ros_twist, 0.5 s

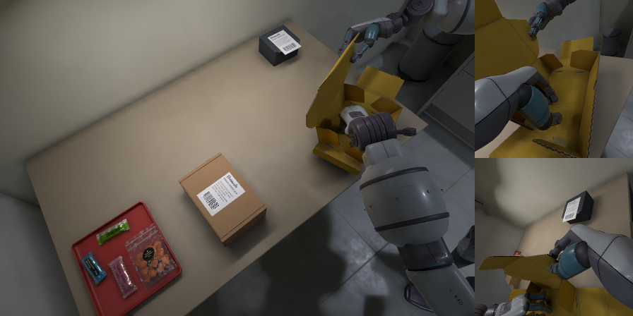R 815 -331 145, 7 97 -22, 93 -14 -33, 0, tips 21 50 153, 34 65 154, 5 69 154. L 724 -125 23, -14 -9 -99, -50 87 -1, 28, tips 22 -31 152, 30 -79 154, 6 -81 152. Base. Camera 846 435 776, 22 -40 -89, -91 -41 -4

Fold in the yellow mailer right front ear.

right_twist: {linear: {x: 0.013, y: -0.004, z: -0.017}, angular: {x: 0.11, y: 0.68, z: 0.00}}
right_gripper: {position: 0.000}
right_thumb: {thumb_x: 0.000, thumb_y: 0.000, thumb_z: 0.000}
right_index: {index_x: -0.002, index_y: 0.002, index_z: 0.002}
right_middle: {middle_x: 0.000, middle_y: -0.003, middle_z: -0.001}
left_twist: {linear: {x: 0.000, y: 0.000, z: 0.000}, angular: {x: 0.00, y: 0.00, z: 0.00}}
left_gripper: {position: 0.023}
left_thumb: {thumb_x: -0.002, thumb_y: 0.002, thumb_z: 0.002}
left_index: {index_x: 0.000, index_y: -0.002, index_z: 0.000}
left_middle: {middle_x: 0.000, middle_y: 0.002, middle_z: -0.002}
cmd_vel: {linear: {x: 0.001, y: 0.000}, angular: {z: -0.001}}
